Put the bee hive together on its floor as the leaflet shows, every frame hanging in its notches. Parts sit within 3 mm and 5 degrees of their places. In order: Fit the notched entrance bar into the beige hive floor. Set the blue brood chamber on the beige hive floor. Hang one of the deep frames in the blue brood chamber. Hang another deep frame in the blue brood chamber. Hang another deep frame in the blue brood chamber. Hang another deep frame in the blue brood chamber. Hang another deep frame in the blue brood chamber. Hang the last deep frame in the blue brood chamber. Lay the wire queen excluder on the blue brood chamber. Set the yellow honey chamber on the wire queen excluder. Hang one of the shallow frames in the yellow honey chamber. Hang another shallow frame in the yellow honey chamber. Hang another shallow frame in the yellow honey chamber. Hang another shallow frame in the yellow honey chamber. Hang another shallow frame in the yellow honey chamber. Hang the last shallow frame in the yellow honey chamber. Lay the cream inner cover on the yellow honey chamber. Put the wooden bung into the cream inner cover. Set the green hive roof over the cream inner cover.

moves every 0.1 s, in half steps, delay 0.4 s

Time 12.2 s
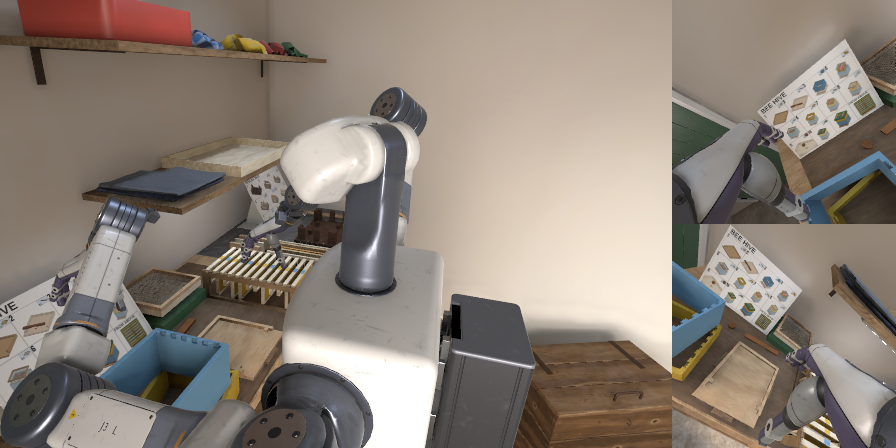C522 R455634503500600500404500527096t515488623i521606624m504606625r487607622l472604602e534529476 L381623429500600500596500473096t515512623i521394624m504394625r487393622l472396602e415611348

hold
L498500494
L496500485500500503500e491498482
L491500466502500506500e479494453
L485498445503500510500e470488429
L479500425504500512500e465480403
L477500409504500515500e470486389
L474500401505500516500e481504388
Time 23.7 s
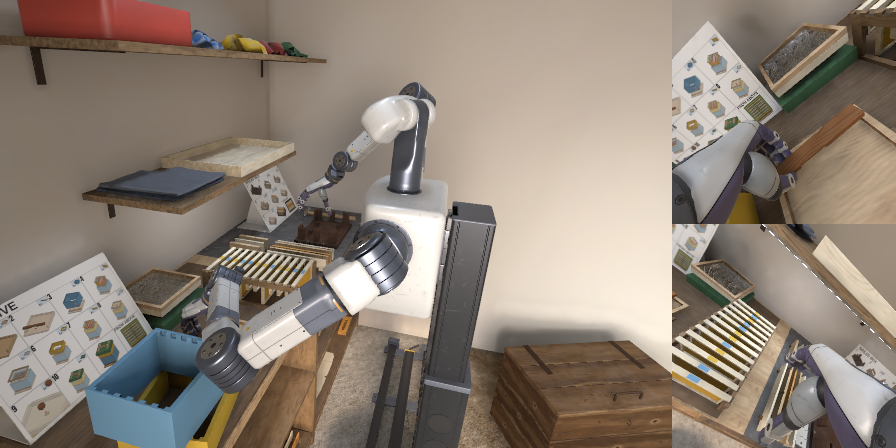C522 R486634613500600500404500527096t515488623i521606624m504606625r487607622l472604602e565529586 L410690499504600502595496469019t515472624i521437626m504438626r487441622l472442609e452641409

L585526482501506494500
L561530488501506494500
L537532492
L516528495t498488497
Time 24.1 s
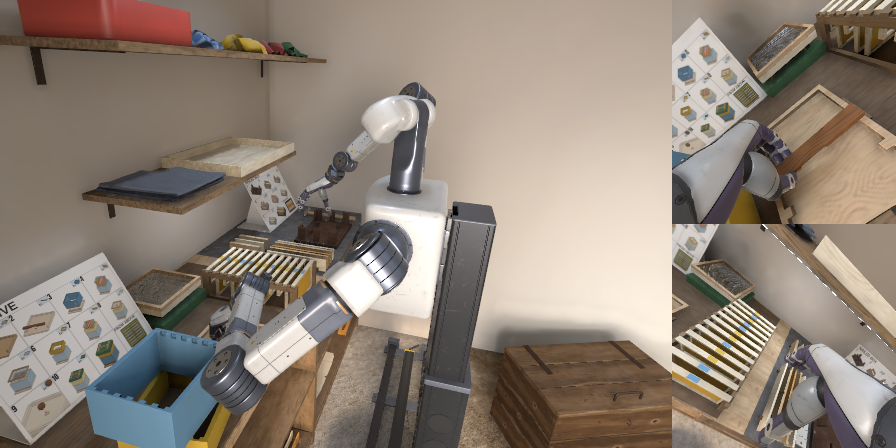C522 R486634613500600500404500527096t515488623i521606624m504606625r487607622l472604602e565529586 L435693493509600503593493464019t515472624i521437626m504438626r487441622l472442609e457644400

L504522499
L500512500
hold
hold
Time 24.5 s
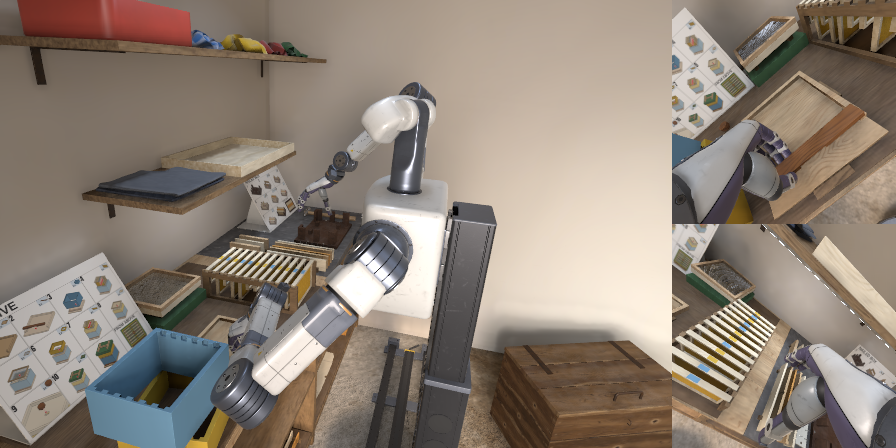C522 R486634613500600500404500527096t515488623i521606624m504606625r487607622l472604602e565529586 L447699491512599503592490461019t515472624i521437626m504438626r487441622l472442609e463648396

hold
hold
hold
L500500500500500503500
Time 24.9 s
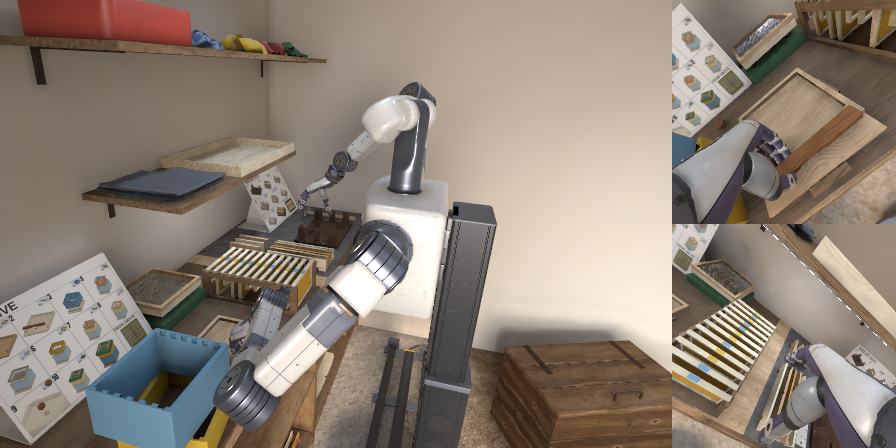C522 R486634613500600500404500527096t515488623i521606624m504606625r487607622l472604602e565529586 L447701491512599503592490461020t515473625i521437625m504439625r487441622l472442609e464649396

L501500502501500507500
L505500504500498513500
L505500504501498517500
L505500504501498517500e504506505
L504502502500498513500
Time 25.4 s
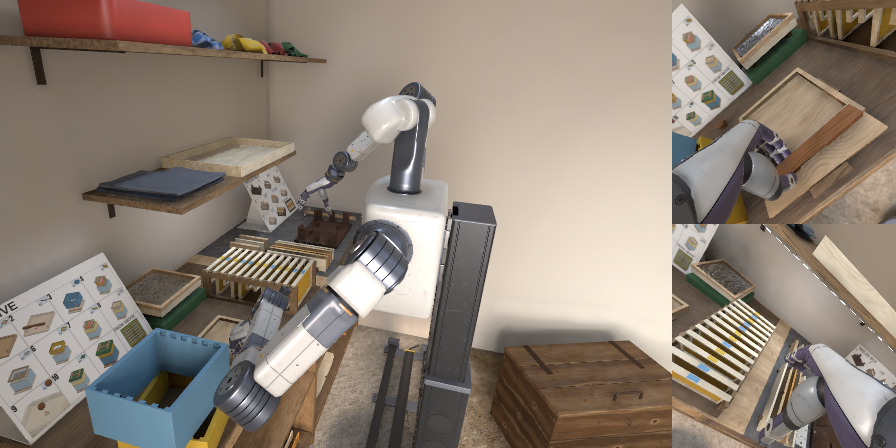C522 R486634613500600500404500527096t515488623i521606624m504606625r487607622l472604602e565529586 L447701491511599503592491462020t515473625i521437626m504439625r487441622l472442609e464649396

hold
hold
hold
hold
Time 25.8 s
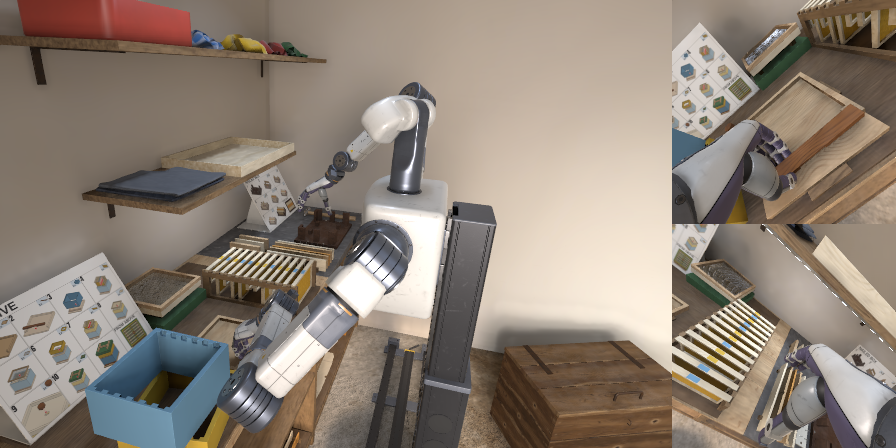C522 R486634613500600500404500527096t515488623i521606624m504606625r487607622l472604602e565529586 L448701492499600503593502463020t514473625i521437625m504438626r487441622l472442609e465651397

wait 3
L500502500500498503500
L501502502498496507500
L505502504497492512500
L505504504497490515500
L502506503496492511500t500487496m501502499
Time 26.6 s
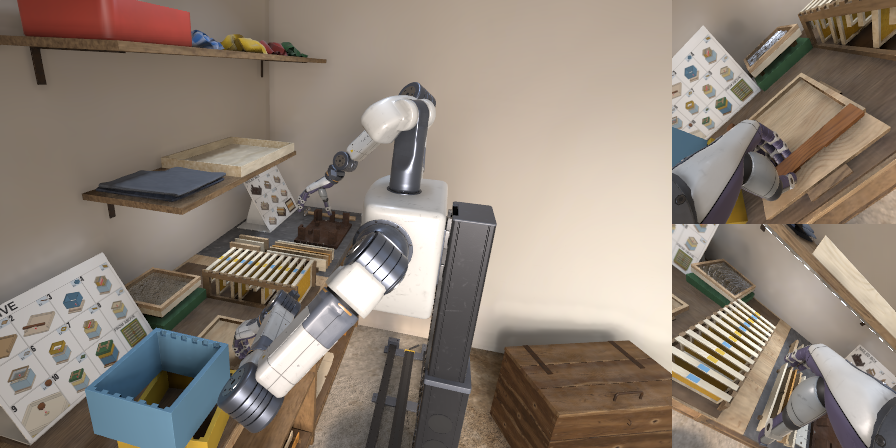C522 R486634613500600500404500527096t515488623i521606624m504606625r487607622l472604602e565529586 L448701492498600503593503464020t514473625i521437625m504438626r487441622l472442609e465652397

L500506503498496507500
hold
L500504500
Lt502488497m500504499
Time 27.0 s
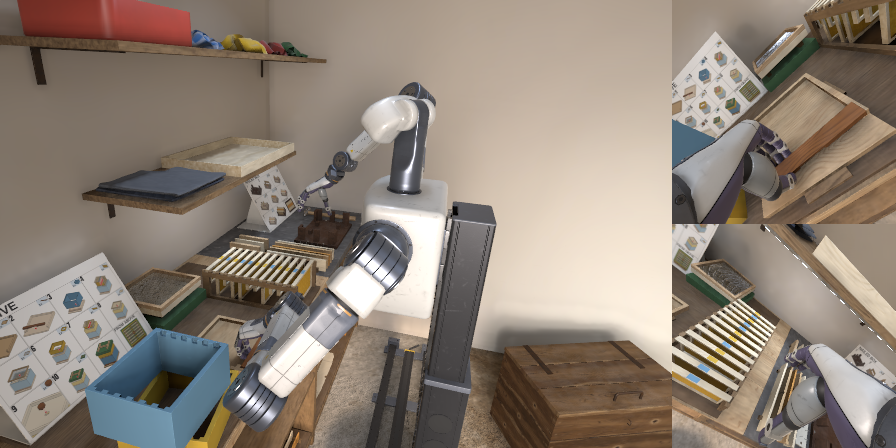C522 R486634613500600500404500527096t515488623i521606624m504606625r487607622l472604602e565529586 L448702492489599501594511469019t513472624i521437625m504438626r487441622l472442609e467654400

hold
hold
L500504500497496502500
L500504500494494505500
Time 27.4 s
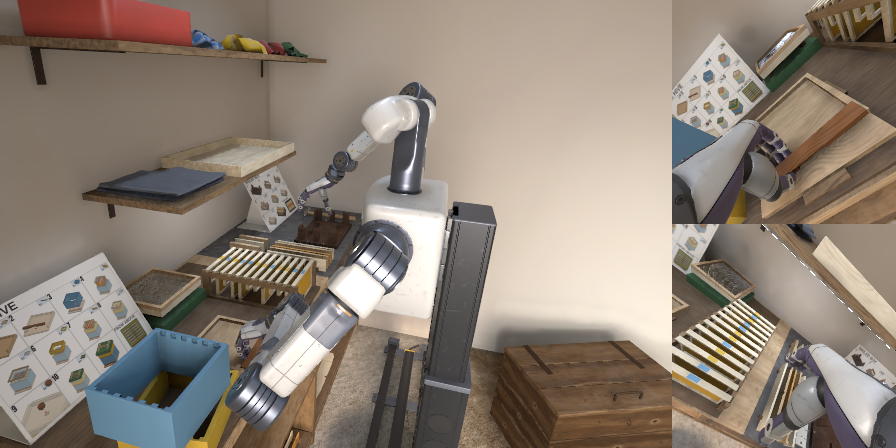C522 R486634613500600500404500527096t515488623i521606624m504606625r487607622l472604602e565529586 L448702492487599500595513470019t513472624i521437626m504437626r487441622l472442609e468655402

L503506500492490509500
L506506501491486512500
L506508501492486509500
L504512499493490508500t503488497m500505498
L502518499
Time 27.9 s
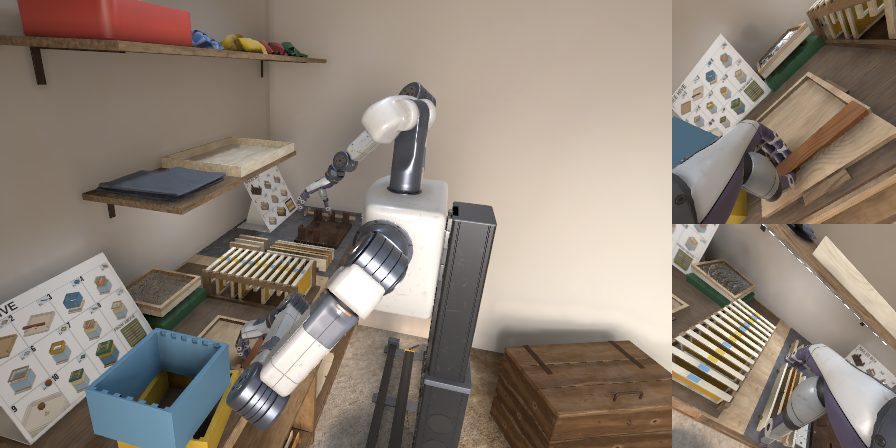C522 R486634613500600500404500527096t515488623i521606624m504606625r487607622l472604602e565529586 L448702492485599497595514472019t514472624i521437626m504437626r487441622l472442609e468656403

L500526497t505489497
L498532497t504490498m500506497
L495538496
L495538496
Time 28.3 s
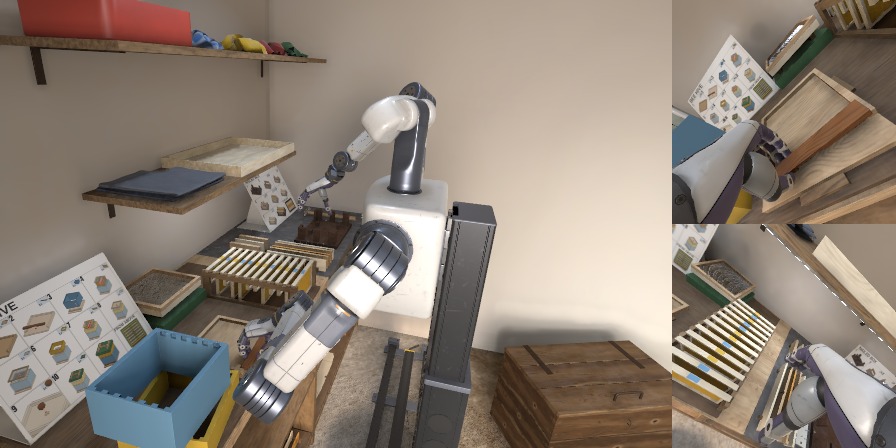C522 R486634613500600500404500527096t515488623i521606624m504606625r487607622l472604602e565529586 L448703492478597491596520479019t512471623i521437626m504436627r487440622l472442609e469659409

hold
hold
L495526494e500500497
L495514494e498496497
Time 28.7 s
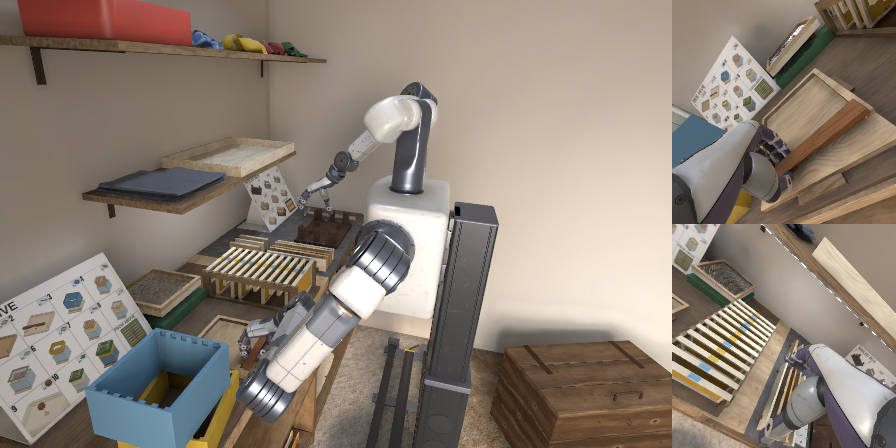C522 R487633613500600500404499527096t515488623i521606624m504606625r487607622l472604602e565529586 L449703493477597490596520480019t510470622i521436626m504435627r487439622l472442609e470659410

L494500495e498496497
L496486495e496496498
L499476498e493494501
L500472500t501488497m500504499
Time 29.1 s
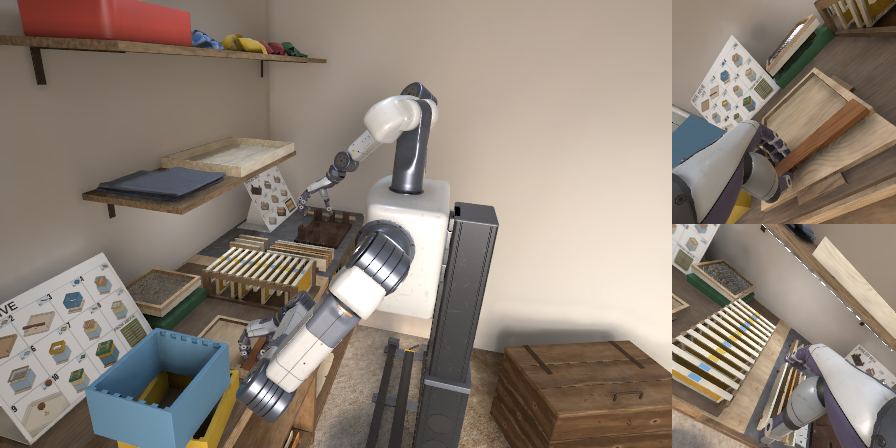C522 R487633613500600500404500527096t515488623i521606624m504606625r487607622l472604602e565529586 L449703493478597490596520480019t511470622i521436626m504435627r487439622l472442609e470659410

L500484500
L500496500
Lt499488497
hold
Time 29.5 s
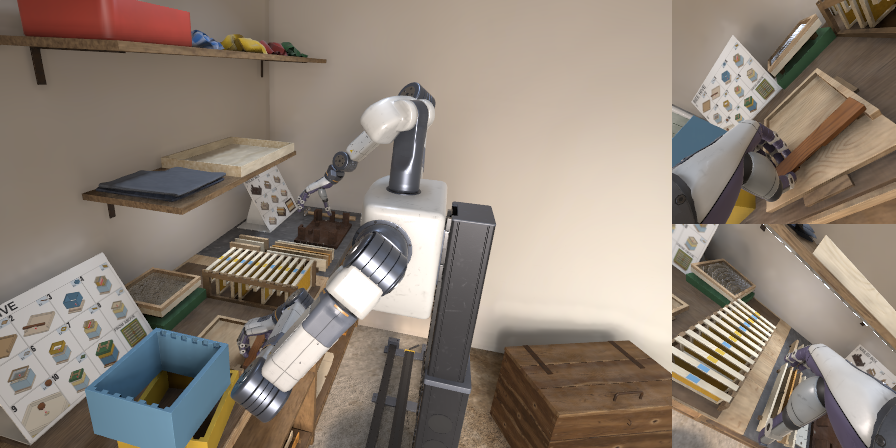C522 R486634613500600500404500527096t515488623i521606624m504606625r487607622l472604602e565529586 L448700492478597490596519480019t514472624i521437626m504437626r487442621l472442609e468658410

hold
L500500500499502498500
L499500498496504495500
L499500496495508491500
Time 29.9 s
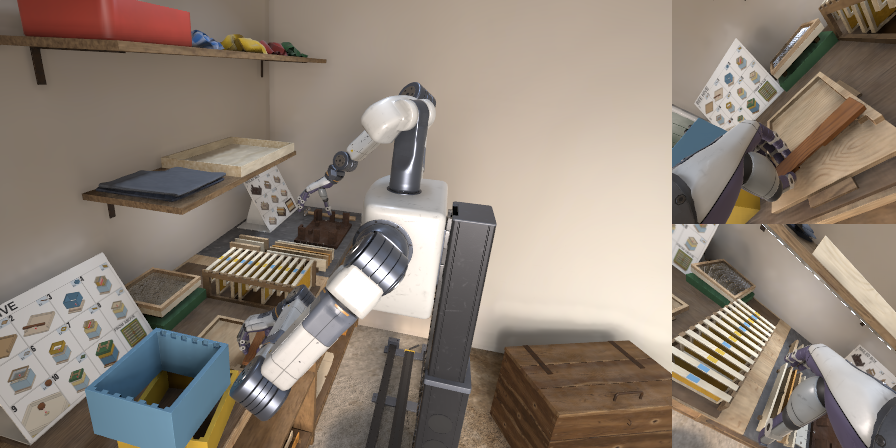C522 R486634613500600500404500527096t515488623i521606624m504606625r487607622l472604602e565529586 L448698492478597490596520480019t514472624i521437626m504437626r487442621l472442609e468658410

L499502496493514488500t499488497
L499502496495514486500
L499502496496512488500
L499504498497508492500
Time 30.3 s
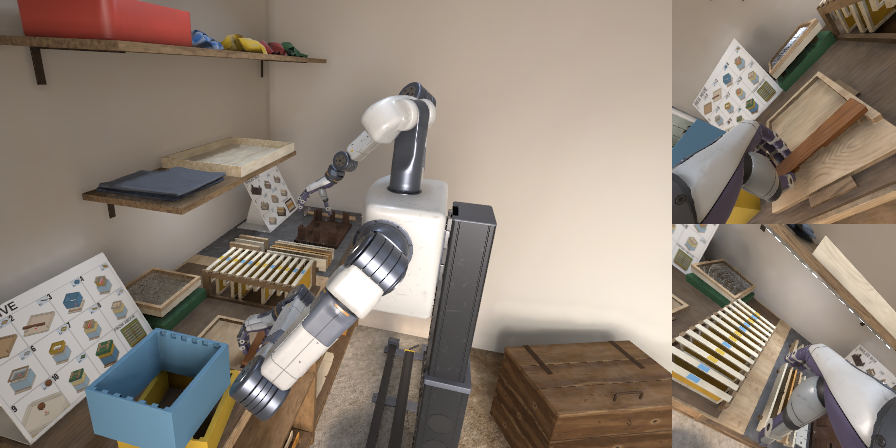C522 R486633613500600500404500527096t515488623i521606624m504606625r487607622l472604602e565529586 L448698492479597489596518478019t513472624i521437626m504437626r487442621l472442609e467657409

L497506500498504497500
L497504500499502498500
hold
L500500500
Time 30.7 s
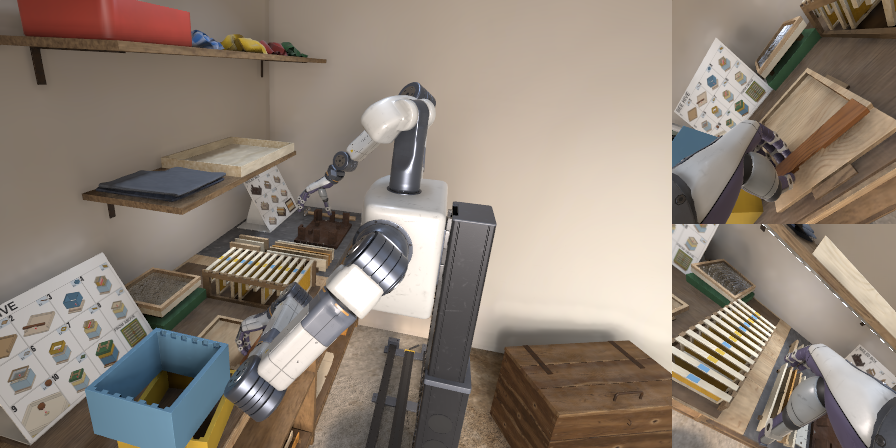C522 R486634613500600500404500527096t515488623i521606624m504606625r487607622l472604602e565529586 L448699491487598487595508469019t512472624i521437626m504437626r487441622l472442609e466655407

hold
hold
L501502502498498501500
L501502502497494502500
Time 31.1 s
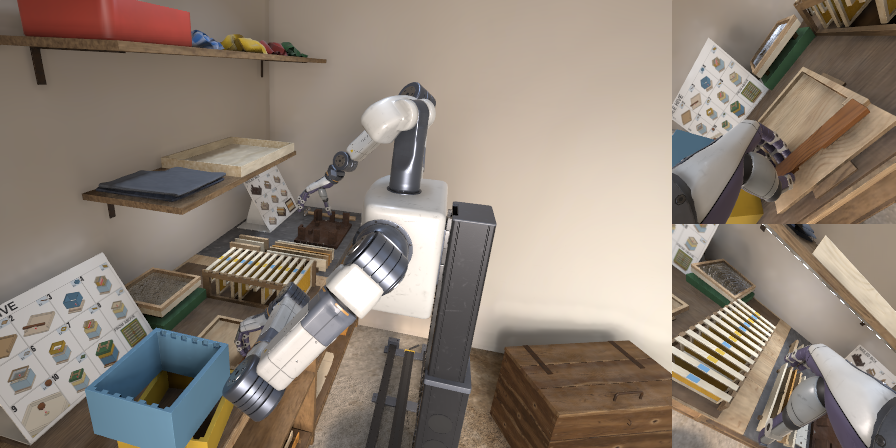C522 R486634613500600500404500527096t515488623i521606624m504606625r487607622l472604602e565529586 L448699491488598486594506466019t512472624i521437626m504437626r487441622l472442609e465655406

L501500502497492502500
L502500503500494503500
L501500502500496503500
hold
hold
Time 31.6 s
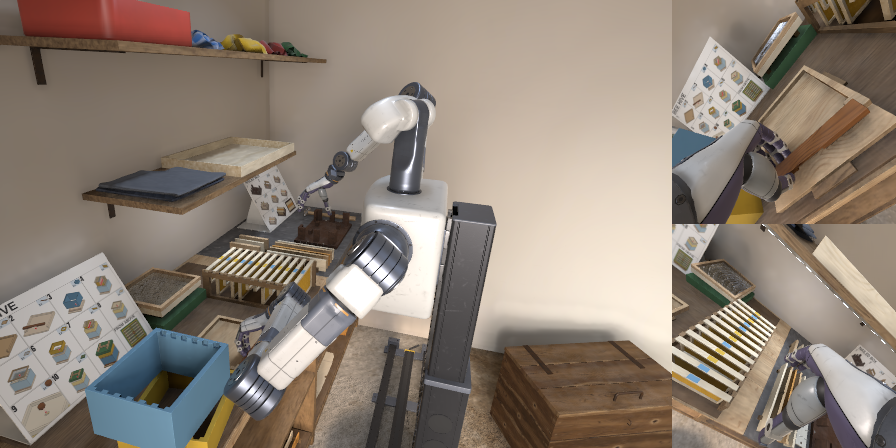C522 R486634613500600500404500527096t515488623i521606624m504606625r487607622l472604602e565529586 L448700491488598484595507469019t512472624i521437626m504437626r487441622l472442609e466655408

hold
L500504500
L500510500
L502514499
L500514500i500506499m500503499
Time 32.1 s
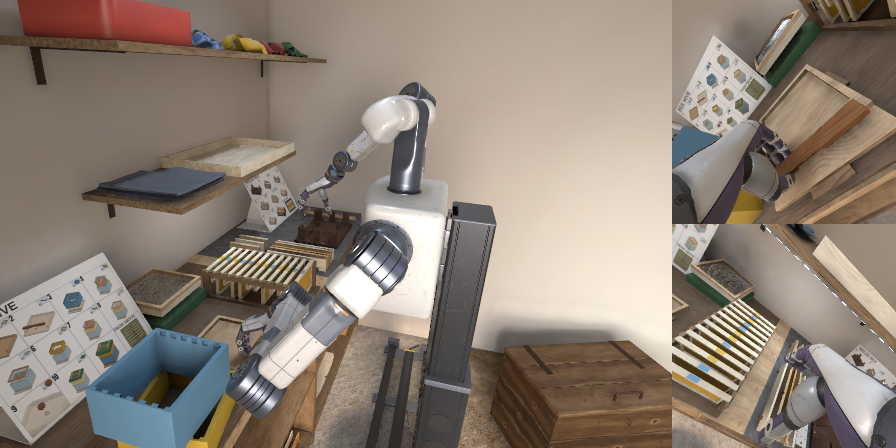C522 R486634613500600500404500527096t515488623i521606624m504606625r487607622l472604602e565529586 L448700491487598483595508471019t512472624i521437626m504437626r487441622l472442609e466656409

L498514501
L498510501502500499500
L500506500
hold
